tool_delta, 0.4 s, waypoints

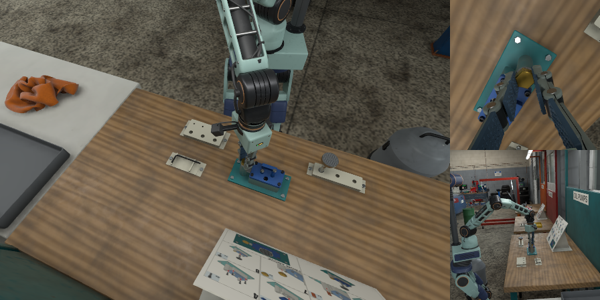R 66 582 321, 1 100 -1, -40 1 92, 23. Base. Camera 681, 1 85 52, 100 -1 0

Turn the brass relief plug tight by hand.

R501501501499501602490 B500499500
